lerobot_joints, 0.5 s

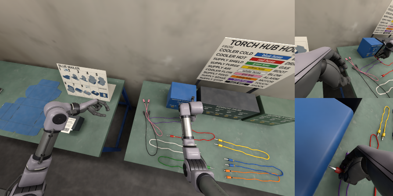R joints 12 0 83 -8 -93 110, 481 -290 58, 23 45 -87, -26 -83 -50, 8, tips 14 34 125, 21 58 126, 5 56 126, -12 43 56, -28 40 51. L joints 0 42 122 77 -74 27, 422 243 279, -29 -63 -72, -95 27 14, 23, tips 15 -28 124, 22 -66 125, 5 -66 125, -11 -40 66, -27 -38 59. Torso joints 631. Base. Head 0 64. Camera 222 0 873, 44 0 -90, 0 -100 0
{"right_j1.pos": 11.8, "right_j2.pos": 0.1, "right_j3.pos": 83.1, "right_j4.pos": -8.1, "right_j5.pos": -93.3, "right_j6.pos": 109.6, "right_grip.pos": 9, "right_thumb_x.pos": 13.5, "right_thumb_y.pos": 33.9, "right_thumb_z.pos": 124.7, "right_index_x.pos": 21.4, "right_index_y.pos": 58.0, "right_index_z.pos": 125.8, "right_middle_x.pos": 5.0, "right_middle_y.pos": 56.4, "right_middle_z.pos": 125.7, "right_ring_x.pos": -11.8, "right_ring_y.pos": 42.6, "right_ring_z.pos": 55.6, "right_little_x.pos": -27.7, "right_little_y.pos": 40.0, "right_little_z.pos": 50.9, "left_j1.pos": -0.1, "left_j2.pos": 42.3, "left_j3.pos": 122.4, "left_j4.pos": 77.0, "left_j5.pos": -74.1, "left_j6.pos": 27.4, "left_grip.pos": 24, "left_thumb_x.pos": 15.0, "left_thumb_y.pos": -27.8, "left_thumb_z.pos": 124.4, "left_index_x.pos": 22.1, "left_index_y.pos": -65.6, "left_index_z.pos": 125.5, "left_middle_x.pos": 5.0, "left_middle_y.pos": -65.7, "left_middle_z.pos": 125.4, "left_ring_x.pos": -11.3, "left_ring_y.pos": -40.0, "left_ring_z.pos": 66.1, "left_little_x.pos": -27.1, "left_little_y.pos": -37.7, "left_little_z.pos": 59.2, "t1.pos": 631.3, "forward.pos": 0.0, "left.pos": 0.0, "turn_left.pos": 0.0, "pan.pos": 0.0, "tilt.pos": 63.9}

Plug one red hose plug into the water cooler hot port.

{"right_j1.pos": 12.8, "right_j2.pos": 0.1, "right_j3.pos": 81.7, "right_j4.pos": -8.1, "right_j5.pos": -92.9, "right_j6.pos": 109.6, "right_grip.pos": 0, "right_thumb_x.pos": 16.2, "right_thumb_y.pos": 52.5, "right_thumb_z.pos": 118.5, "right_index_x.pos": 20.4, "right_index_y.pos": 48.3, "right_index_z.pos": 122.2, "right_middle_x.pos": 5.0, "right_middle_y.pos": 46.7, "right_middle_z.pos": 120.9, "right_ring_x.pos": -11.5, "right_ring_y.pos": 41.9, "right_ring_z.pos": 56.1, "right_little_x.pos": -27.4, "right_little_y.pos": 39.6, "right_little_z.pos": 51.0, "left_j1.pos": -0.1, "left_j2.pos": 42.3, "left_j3.pos": 122.4, "left_j4.pos": 77.0, "left_j5.pos": -74.2, "left_j6.pos": 27.4, "left_grip.pos": 24, "left_thumb_x.pos": 14.9, "left_thumb_y.pos": -27.5, "left_thumb_z.pos": 124.4, "left_index_x.pos": 22.5, "left_index_y.pos": -65.6, "left_index_z.pos": 125.5, "left_middle_x.pos": 5.0, "left_middle_y.pos": -65.8, "left_middle_z.pos": 125.4, "left_ring_x.pos": -11.4, "left_ring_y.pos": -40.0, "left_ring_z.pos": 65.6, "left_little_x.pos": -27.4, "left_little_y.pos": -37.8, "left_little_z.pos": 59.0, "t1.pos": 631.3, "forward.pos": 0.0, "left.pos": -0.1, "turn_left.pos": 0.0, "pan.pos": 0.1, "tilt.pos": 63.9}
